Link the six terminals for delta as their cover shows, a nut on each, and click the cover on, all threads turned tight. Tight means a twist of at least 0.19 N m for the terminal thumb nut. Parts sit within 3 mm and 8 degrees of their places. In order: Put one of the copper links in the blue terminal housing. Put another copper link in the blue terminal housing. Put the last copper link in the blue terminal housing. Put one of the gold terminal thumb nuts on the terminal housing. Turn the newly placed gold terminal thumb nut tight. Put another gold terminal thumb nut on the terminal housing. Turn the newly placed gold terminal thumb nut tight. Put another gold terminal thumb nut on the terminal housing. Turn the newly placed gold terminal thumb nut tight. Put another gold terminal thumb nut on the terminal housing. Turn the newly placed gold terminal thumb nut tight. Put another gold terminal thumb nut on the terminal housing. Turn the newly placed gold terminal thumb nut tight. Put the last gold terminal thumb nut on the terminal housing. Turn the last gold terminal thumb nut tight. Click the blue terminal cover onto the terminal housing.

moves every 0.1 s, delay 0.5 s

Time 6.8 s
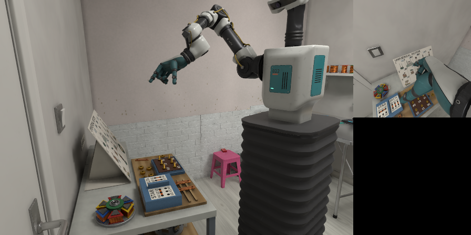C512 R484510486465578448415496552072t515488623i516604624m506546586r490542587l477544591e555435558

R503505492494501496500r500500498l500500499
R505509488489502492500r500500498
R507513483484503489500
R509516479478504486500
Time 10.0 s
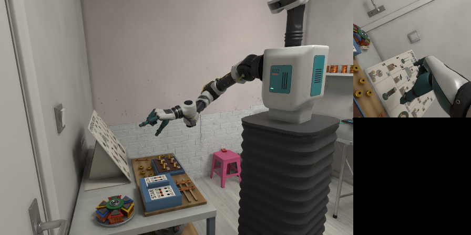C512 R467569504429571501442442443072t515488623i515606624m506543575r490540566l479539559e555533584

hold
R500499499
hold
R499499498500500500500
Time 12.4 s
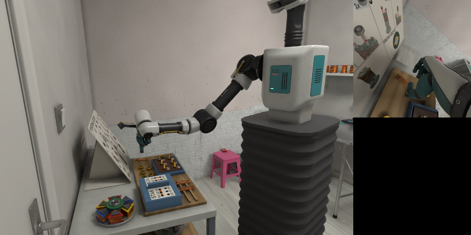C512 R451603526502600500489500599018t517523606i517569607m506543574r490541566l478539560e534562520

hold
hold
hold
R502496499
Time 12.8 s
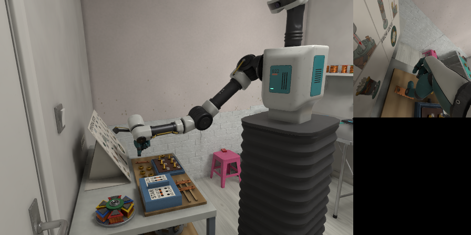C512 R450608527506600500500500600013t517527605i518566607m506544573r490540565l479539559e528557513

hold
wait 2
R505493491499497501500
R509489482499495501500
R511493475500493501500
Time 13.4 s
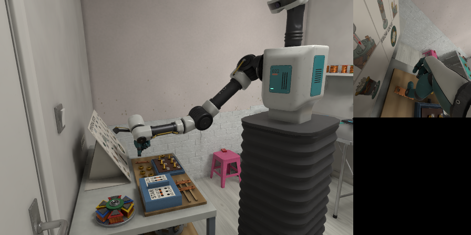C512 R450608527506600500499500600016t517525606i517569608m506543574r490540566l479539559e528557514

R509501476500494500500
R506504484500495500500
R503501493500498500500
hold
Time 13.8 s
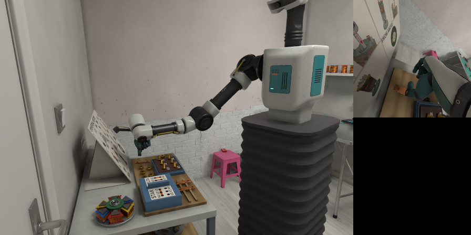C512 R451606525505600500497500600016t517525606i517569608m506543574r490540566l479539559e529557514

hold
hold
R501507500
R501516500
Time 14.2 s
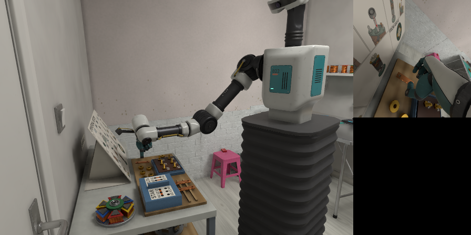C512 R454606518505600500490500599016t517525606i517569608m506543574r490540566l479539559e533561511

R502520500
R501517500
R501512500
R501508500
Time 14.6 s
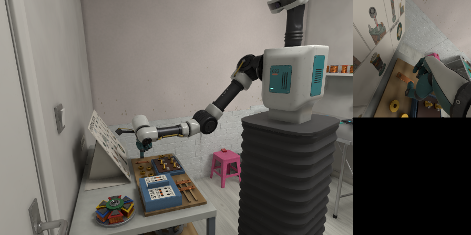C512 R454607518505600500490500599016t517525606i517569608m506543574r490540566l479539559e533561511

hold
hold
Ri500501500
hold
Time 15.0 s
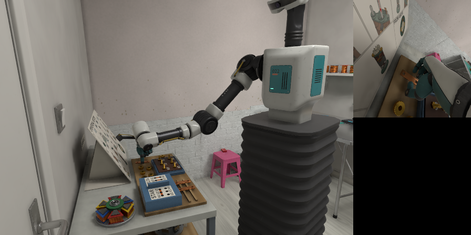C512 R454614518505600500490500599016t517525606i517569608m506543574r490540566l479539559e533561510

hold
R502499499i500501501
R502500499t500505500i500496501
hold
Rt501504500
Rt501502500i501495500
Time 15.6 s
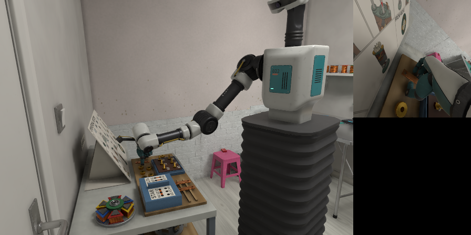C512 R454616518505600500490500599016t517525606i517569607m506543574r490540566l479539559e533561509

hold
Rt500502500i500495500
Rt500502500i500496501
Rt500503500i500496501
Rt500503500i501496501
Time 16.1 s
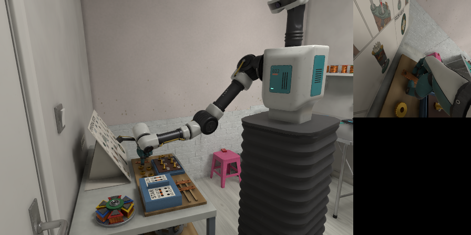C512 R454616518505600500490500599010t517529606i517566607m506543574r490540566l479539559e533561509

Rt500498500i500497500
Rt500500499i500498499
Rt500503498i500497498m500500498r500500498l500500498
R501500499m500500497r500500497
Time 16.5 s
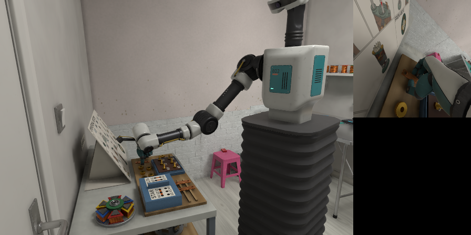C512 R454616518505600501490500599006t518531606i518562608m506543574r490540566l479539559e533561509

R501496499i501496499m500500497l500500497
R501493499t501504499m500500497r500500497
R501489499t501505498i501495498m500500497r500500497l501500498
R502486500t501506497i501494497m500500497l501501498
